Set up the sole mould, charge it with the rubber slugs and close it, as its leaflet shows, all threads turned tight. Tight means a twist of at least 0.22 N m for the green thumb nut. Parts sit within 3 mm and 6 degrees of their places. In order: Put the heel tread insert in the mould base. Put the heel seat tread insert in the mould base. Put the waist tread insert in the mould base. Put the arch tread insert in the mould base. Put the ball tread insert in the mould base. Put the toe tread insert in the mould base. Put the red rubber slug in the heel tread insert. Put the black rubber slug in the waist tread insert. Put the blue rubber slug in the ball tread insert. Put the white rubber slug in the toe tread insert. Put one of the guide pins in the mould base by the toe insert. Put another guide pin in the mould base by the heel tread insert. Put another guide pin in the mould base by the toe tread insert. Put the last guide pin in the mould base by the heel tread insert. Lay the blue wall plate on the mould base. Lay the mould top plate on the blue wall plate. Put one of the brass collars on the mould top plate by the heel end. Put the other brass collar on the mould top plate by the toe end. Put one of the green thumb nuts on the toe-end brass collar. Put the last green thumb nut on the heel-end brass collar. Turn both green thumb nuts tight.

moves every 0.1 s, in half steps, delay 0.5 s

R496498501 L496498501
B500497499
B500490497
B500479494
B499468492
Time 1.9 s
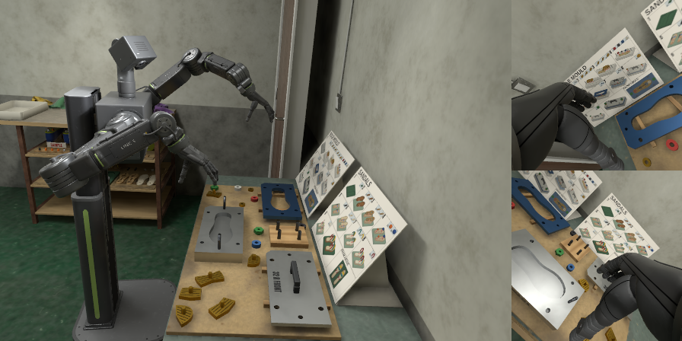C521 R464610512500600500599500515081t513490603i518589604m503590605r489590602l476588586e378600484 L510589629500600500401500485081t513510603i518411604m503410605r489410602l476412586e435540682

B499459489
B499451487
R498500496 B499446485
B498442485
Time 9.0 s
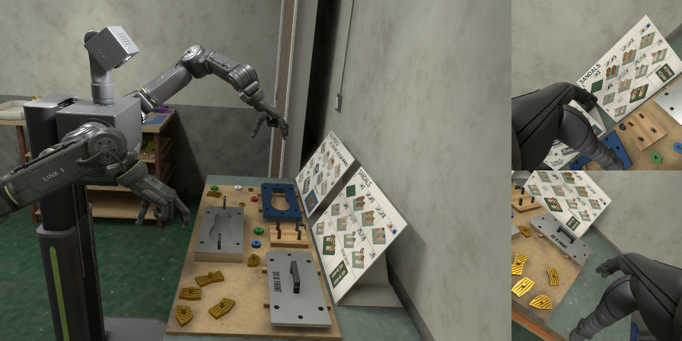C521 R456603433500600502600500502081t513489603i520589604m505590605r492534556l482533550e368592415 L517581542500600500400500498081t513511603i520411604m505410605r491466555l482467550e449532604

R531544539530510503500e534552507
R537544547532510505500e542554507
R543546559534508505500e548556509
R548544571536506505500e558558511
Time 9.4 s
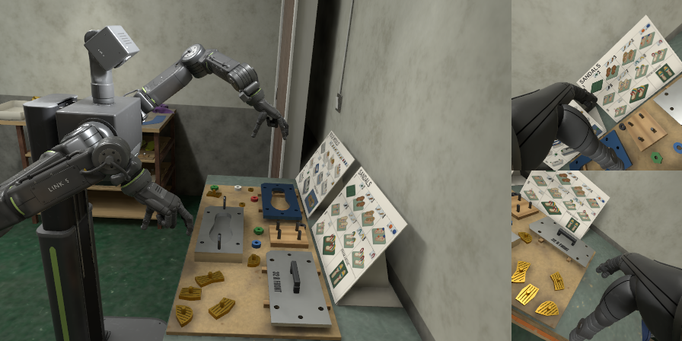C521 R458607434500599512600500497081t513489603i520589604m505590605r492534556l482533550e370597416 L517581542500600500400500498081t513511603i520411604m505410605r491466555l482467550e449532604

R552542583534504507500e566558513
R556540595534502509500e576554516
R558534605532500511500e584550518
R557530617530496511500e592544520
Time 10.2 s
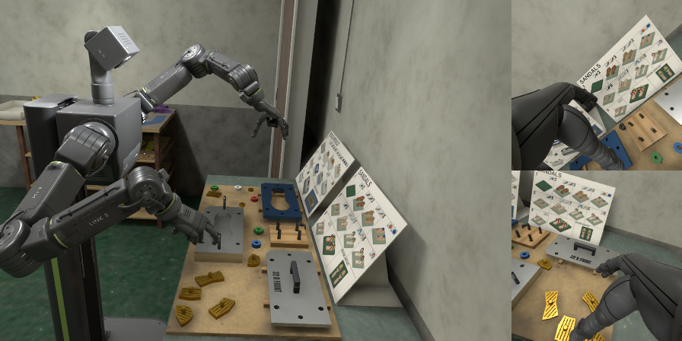C521 R472622453496588547599510490081t513489603i520589604m505590605r492534556l482533550e385615418 L517580542500600500400500498081t513511603i520411604m505410605r491466555l482467550e449532604

R533506639504488512500e611488526
R525506633498490510500e609476526
R519508622492490510500e605462526
R514512610486492508500e601450526
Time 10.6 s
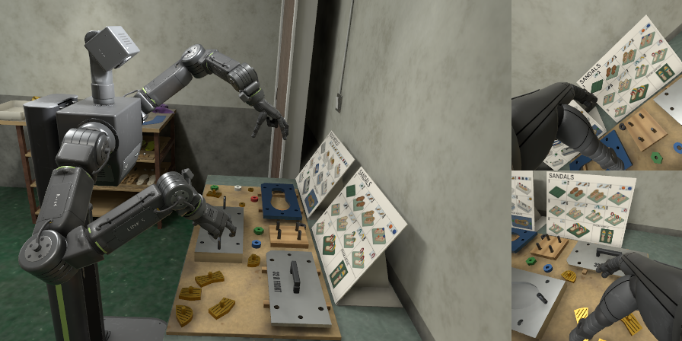C521 R482626474489580560598518495081t513489603i520589604m505590605r492534556l482533550e401621422 L517581542500600500400500498081t513511603i520411604m505410605r491466555l482467550e449532604

R510516594482494506500e595438524
R508520576476498503500e588430522
R509522556472502499500e578422522
R511524536468504497500e570416522
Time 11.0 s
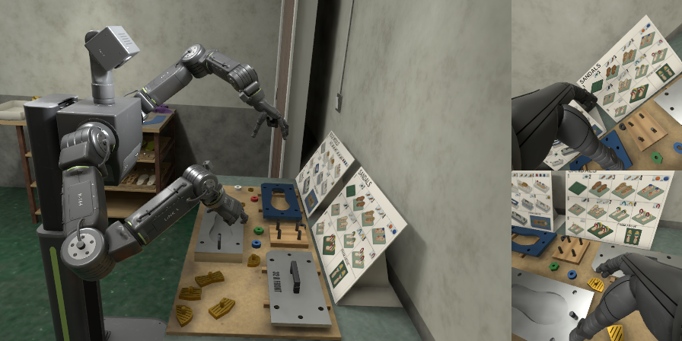C521 R488628496479576561597525502081t513489603i520589604m505590605r492534556l482533550e419620426 L517581542500600500400500498081t513511603i520411604m505410605r491466555l482467550e449532604

R516526516466508495500e560410519
R520526494464510493500e550408517
R523524476464514491500e538408513
R527520461466516491500e528410511
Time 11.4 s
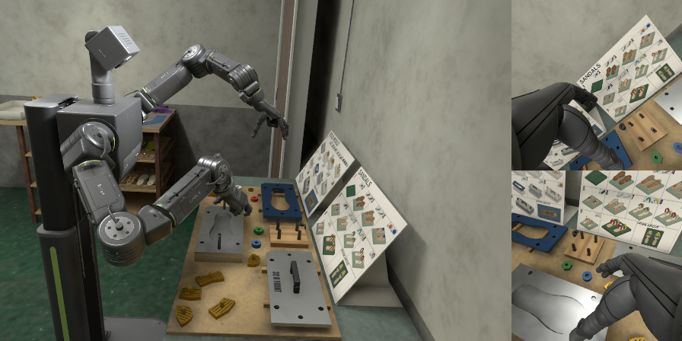C521 R490631513473581553595530503081t513489603i520589604m505590605r492534556l482533550e435611430 L517581542500600500400500498081t513511603i520411604m505410605r491466555l482467550e449532604

R529514449466518489500e522410510
R531508439468520487500e514416510 Le502504498
R531502433468520487500e508422508
R530498431472520487500e502426506
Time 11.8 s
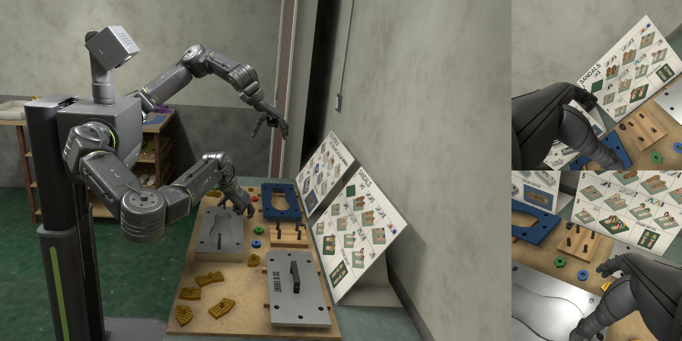C521 R493636516476590538596528494081t513489603i520589604m505590605r492534556l482533550e446596433 L517580542500600500400500498081t513511603i520411604m505410605r491466555l482467550e449532604

R528494431474518487500e498434504
R526490433478518488500e498442508
R521488438480516488500e496450506
R517486446484514490500e494458504
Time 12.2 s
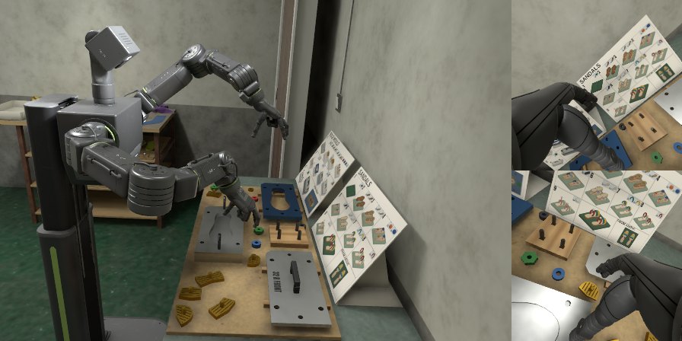C521 R498639508485596522596520480081t513489603i520589604m505590605r492534556l482533550e450582435 L517581542500600500400500498081t513511603i520411604m505410605r491466555l482467550e449532604

R513488456486512492500e496468504
R509490466490508494500e498476506
R504492480494506496500
R502494490
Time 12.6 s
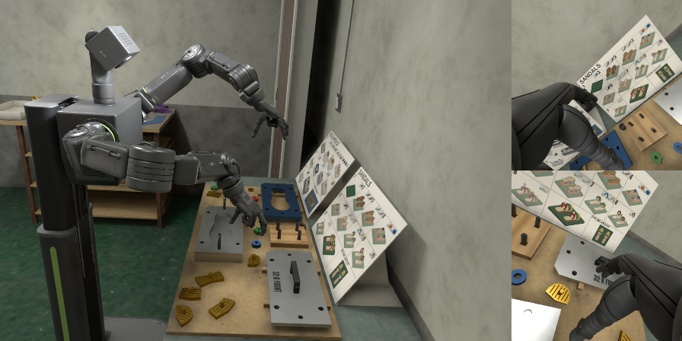C521 R504638496494599509594509468081t513489603i520589604m505590605r492534556l482533550e449570435 L517580542500600500400500498081t513511603i520411604m505410605r491466555l482467550e449532604

hold
R498498500
hold
hold
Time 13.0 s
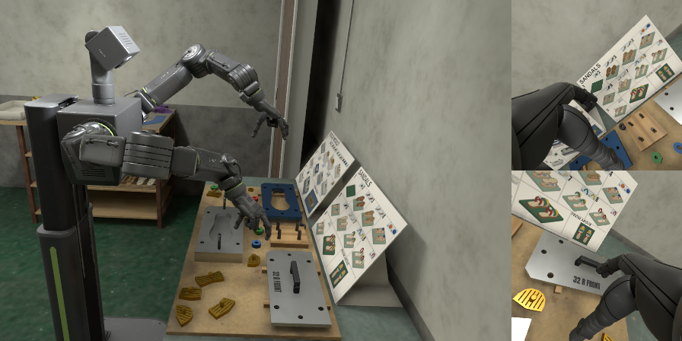C521 R507637488499600501592501460081t513489603i520589604m505590605r492534556l482533550e448564436 L517581542500600500400500498081t513511603i520411604m505410605r491466555l482467550e449532604

hold
hold
R496498504
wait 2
R496498502
hold
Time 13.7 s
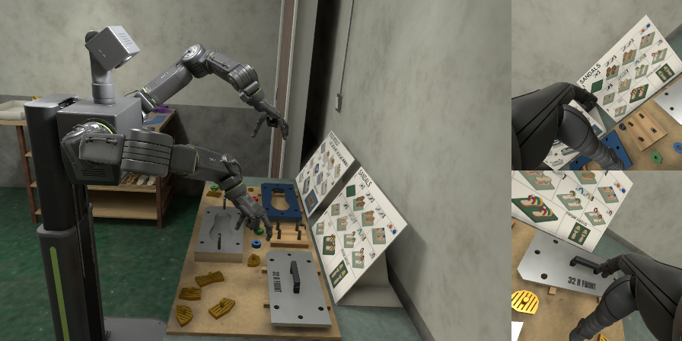C521 R507636486500600500591500459081t513489603i520589604m505590605r492534556l482533550e448563436 L517581542500600500400500498081t513511603i520411604m505410605r491466555l482467550e449532604

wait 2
R498512516500508500500t500505501i500492501m500495500 L483516524500502500500i500503501
R497526530500518500500t500507501i500490501m500492500 L471536547500504500500t500491502i500507502m500505500r500500499l500500499
R497542542498526500500t500511501i500486501m500488500 L456556573500506500500t500498501i500504501m500502500r501500500l501500500
R497548548498530500500t500513500i500488500m500488500e555514567 L448568589500508500500t500494501i500505500m500507500r500500501
R497554546498530500500t500512500i500489500m500488500e554506577 L444572593500508500500t500495500r500500501
R497556542500532500500t500512500i500490500m500488500e550500581 L442576595500508500500t500492500i500506500m500507500
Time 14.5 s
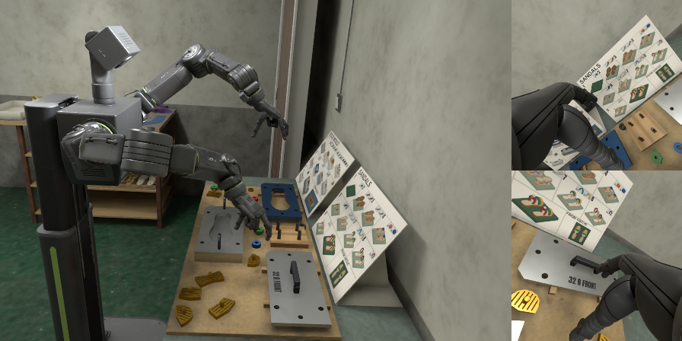C521 R507636486500600500591500459081t513489603i520589604m505590605r492534556l482533550e448563436 L517581542500600500400500498081t513511603i520411604m505410605r491466555l482467550e449532604

R497558536500532500500t500513500i500489500m500488500e546504583 L440576593500508502500t500496500m500505500
R497558534500532500500t500512500i500488500m500488500e542510583 L440578591500508502500t500495500i500507500m500507500
R497558532500530500500t500511500i500489500m500488500e536524575 L442578591500508502500t500496500i500504500e464554595
R497554528500528498500t500509500i500494500m500495500e529532563 L444580591500508502500t500493500i500505500m500507500e464574599
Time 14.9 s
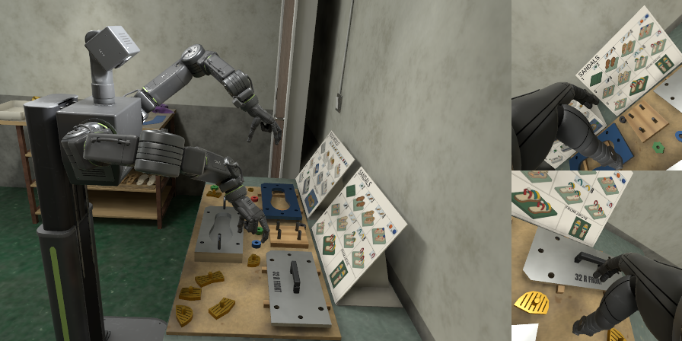C521 R507642492500600500586500449063t513501605i520574606m505578605r492534556l482533550e454566443 L511588551500600500400500500078t513506604i520417606m505414605r492466555l483467550e446533616

R498538520t500503500i500496500m500495500e519530540 L444582589500508500500t500490500i500504500m500507500e460594603
R498520510500510500500t500504500m500497500 L444582589500508500500t500489500i500506500m500507500e450604601
Rt500507498i500495498m500495498r500500499 L442582587500508500500t500491500i500510500m500505500e438610595
Rt500501500i500500499m500498500r500500499 L442580589500508500500t500496500i500511500m500507500e424610584
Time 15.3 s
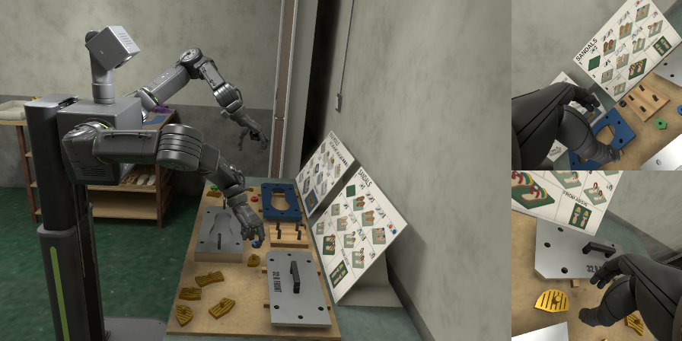C521 R507652498499600500575500434034t513516605i520561606m505563605r492534556l482533550e462566456 L502601567500600500400500505064t513499605i520423606m505422605r492466556l483467550e441538632

Rt500501500i500501500r500500499 L444582587502508502500t500497500i500505500m500505500e414604576
Rt500498501r500500501 L446582589502508500500t500497500i500506500m500505500e405596562
Rr500500501 L446584587502508500500t500496500i500505500m500505500e397590552
R498498498 L444584587500508500500t500496500i500506500m500505500e389580542
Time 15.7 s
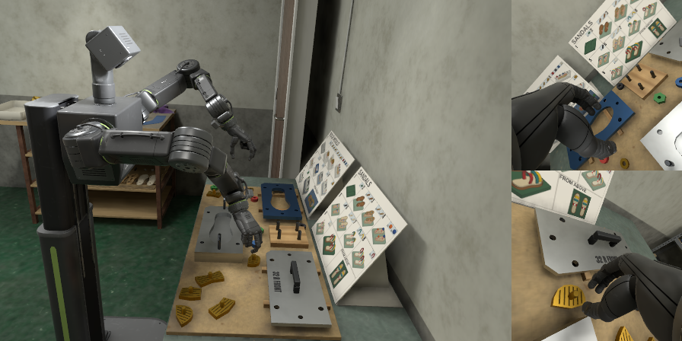C521 R507659502500600500566500425019t513523605i520554606m505555605r492534556l482533550e466570464 L493615582500600500401500510047t513489605i520429606m505430605r492466556l483467550e434551649

L444584585500508500500t500495500m500505500e387568530
L444584585500508500500t500495500i500503500m500505500
L446586585502508500500t500494499i500504499m500503499
L448586583t501485495i499509497m500507497r500500498l500500498
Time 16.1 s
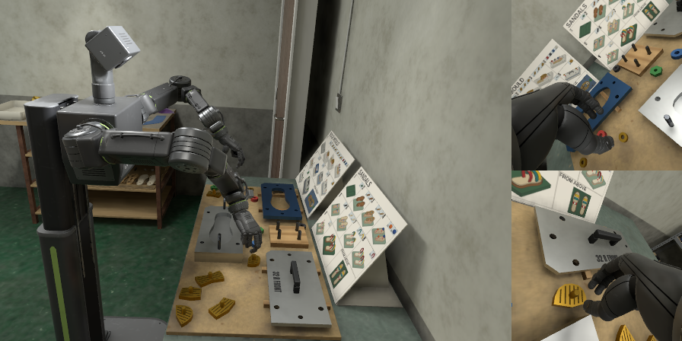C521 R506659502499600500566500425016t513525604i520554605m505554605r492534555l482533550e466571464 L484628597500600500401500515034t513484605i520439606m505437605r492466556l483467550e420569663

L450580577502506500500t500499500i500502500m500501500r500500499l499500500e426514502
L457568567500506500500t500492498i500504499m500504499r500500499l500500499e444502499
L469544545t499506502i501496501m500499502r500500501l500500501
L483522524
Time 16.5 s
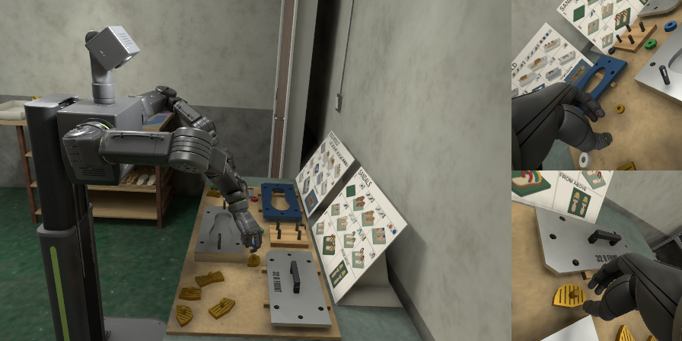C521 R506659502499600500566500425016t513525605i520554605m505554605r492534556l482533550e466571464 L475642611501600499402501519022t513479605i520445606m505443605r492466556l483467550e400581669

hold
hold
hold
hold
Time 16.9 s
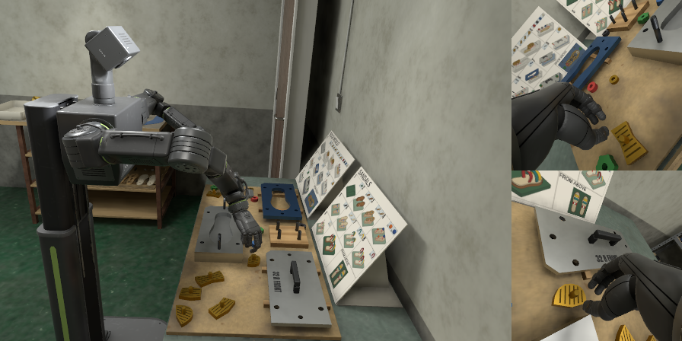C521 R506659502499600500566500425016t513525605i520554605m505554605r492534556l482533550e466571464 L467656624500600500403501523011t513471603i519450605m505447604r492466555l482467549e386585669

hold
R498498496
L498496496
R500500494
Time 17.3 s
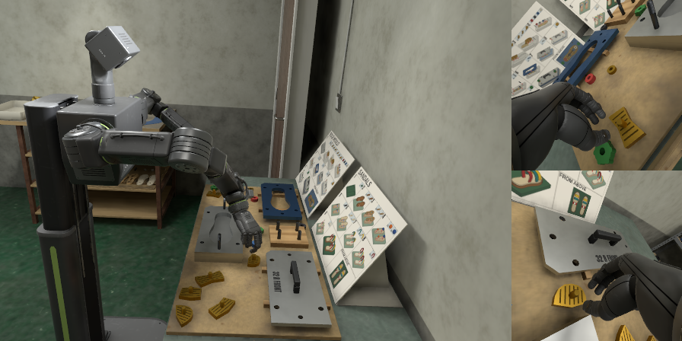C521 R506659502499600500566500425016t513525605i520554605m505554605r492534556l482533550e466571464 L466659628500600500403500524016t512475604i520447605m505446605r492466555l482467550e384585669

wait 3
R508516506
R516532510
R518548512
R512548506t500504500i500497500m500497500
